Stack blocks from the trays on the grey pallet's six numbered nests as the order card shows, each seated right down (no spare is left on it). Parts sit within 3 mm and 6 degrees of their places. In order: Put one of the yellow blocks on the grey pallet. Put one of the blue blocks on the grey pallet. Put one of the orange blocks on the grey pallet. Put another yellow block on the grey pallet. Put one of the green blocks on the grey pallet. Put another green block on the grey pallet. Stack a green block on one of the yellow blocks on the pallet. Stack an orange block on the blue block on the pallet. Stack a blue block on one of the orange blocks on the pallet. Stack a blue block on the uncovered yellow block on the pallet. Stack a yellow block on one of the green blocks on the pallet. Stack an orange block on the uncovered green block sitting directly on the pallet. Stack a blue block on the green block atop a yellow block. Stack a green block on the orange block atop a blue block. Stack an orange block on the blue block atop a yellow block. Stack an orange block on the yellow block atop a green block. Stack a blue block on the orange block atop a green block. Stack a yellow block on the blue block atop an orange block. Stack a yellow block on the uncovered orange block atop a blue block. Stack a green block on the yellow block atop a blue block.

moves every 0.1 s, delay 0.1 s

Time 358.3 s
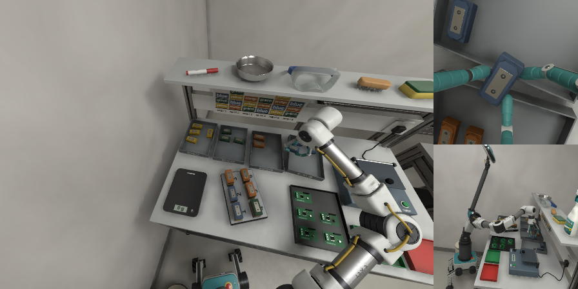C555 R596665354510598518448520417038t500472699i520514698m480513698e626624263

R418485457498530502500i497493499m501495499e478475513
R418485457498530502500e473473516
R418485458498530502500e471472515
R418485458498530503500e466469516
R418486458499530503500e463468515
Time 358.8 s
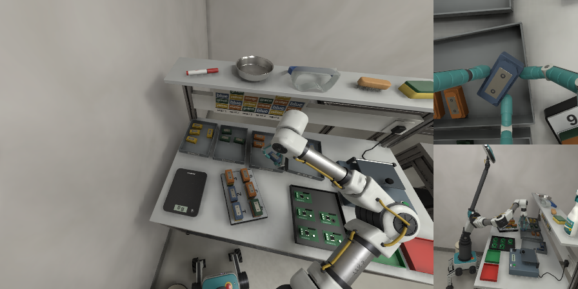C555 R564659338514598511419518444038t500472700i521513699m480513698e616612269

R421487459499529503500e461469514
R429494463499527502500e464474512
R440502468499523502500e470482511
R459509478498516502500e480491509
R476512487498510502500
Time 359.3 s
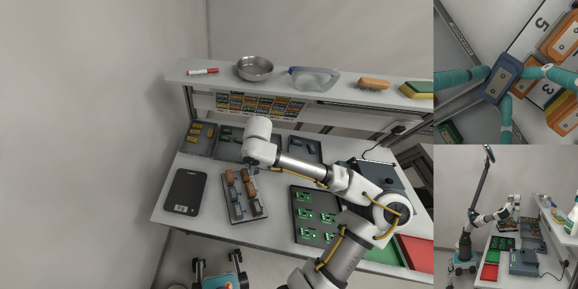C555 R537657323515599505404515477038t500472700i521513699m480513698e603602273

Rt500508498m500496500
R496505497
R498501498499501501500
hold
hold
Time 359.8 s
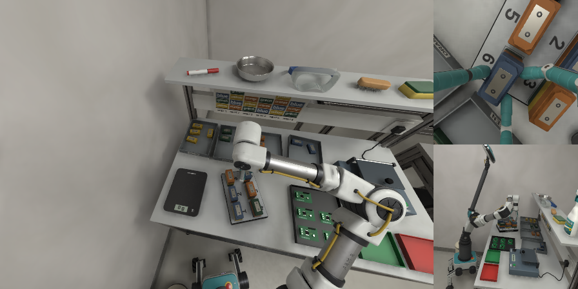C555 R533660321513599502402513483038t500472699i521514699m480513699e602602274

hold
R500501499504499500500
R500504499506498500500
R500505499506498500500
R500505499504498500500
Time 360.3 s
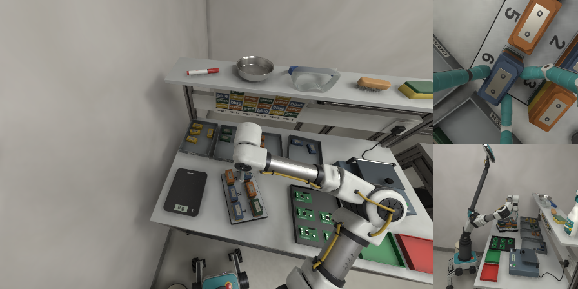C555 R533661321513599506403514482038t500472699i521514699m480513699e604603273

R499505499
R499505499
R499504499
hold
hold
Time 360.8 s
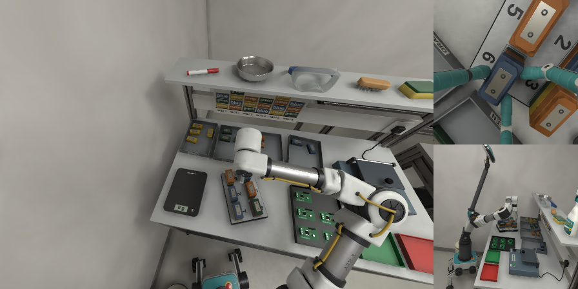C555 R533663322513599508403514481038t500472699i521514699m480513699e604604274

hold
R499499499t500504499i499497499m500498500
Rt500501500i500500501m500501500
Rt500499500i501500500m499501500
Rt500498500i502501500m498501500
Rt500498500m497501500
Rt500498500i503501500m497501500
R499498498t500496500i506502500m494503500
Rt500497500m494502500
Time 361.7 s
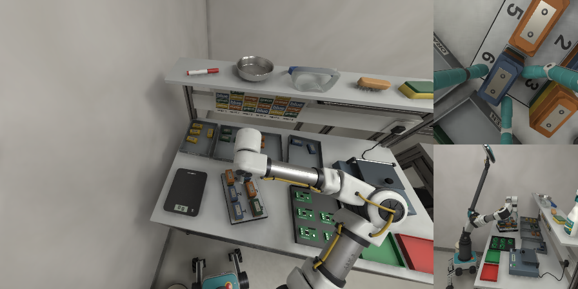C555 R533664322513599508403514481048t500468699i525516699m476516699e604604274

Rm495501501
R499497499i502500501
R499492499
R499485499
R499475499
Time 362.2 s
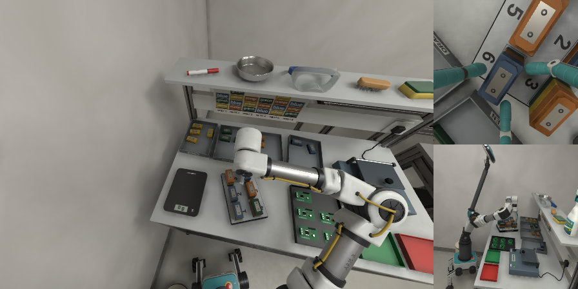C555 R533662322513599508403514481055t500466699i529517700m471517700e604603273

R499469498e495489495
R499471499
R499478498
hold
hold
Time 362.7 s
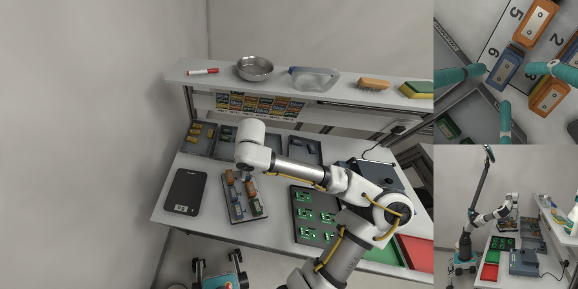C555 R533653322513599508403514481055t500466699i529517700m471517700e602599272

hold
R499498499
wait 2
B500500502
B500499512
B499499528
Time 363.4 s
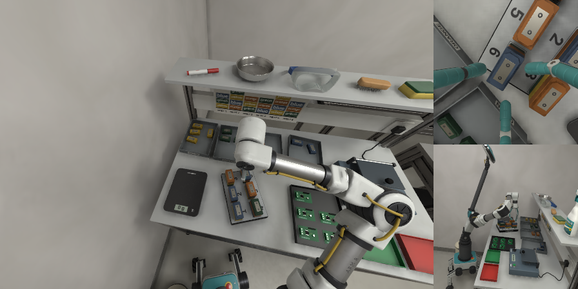C555 R533652322513599508403514481055t500466699i529517700m471517700e601599273

B499498544
B499497556
B499497564
B498497567
B498497565
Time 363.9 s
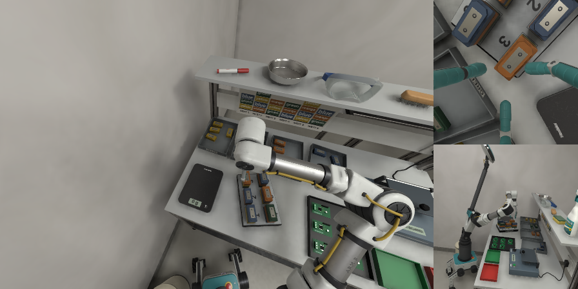C555 R533652321513599508403514481055t500466699i529517700m471517700e599599274

B499497557
B499498545
B499499529
hold
hold
